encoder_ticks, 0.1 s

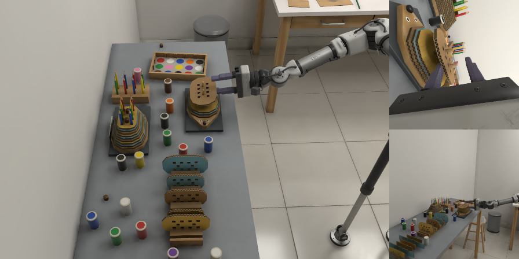R joints 99 80 -114 110 -49 -19 -146, 769 -298 105, 99 -2 -15, 15 0 99, 50. Torso joints 660. Base. Camera 889 808 1032, -3 -69 -72, -100 4 0
3177,2961,749,3296,1494,1832,390,50,660,0,0,2048

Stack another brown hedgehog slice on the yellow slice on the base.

3178,2961,749,3296,1493,1832,390,82,660,0,0,2048
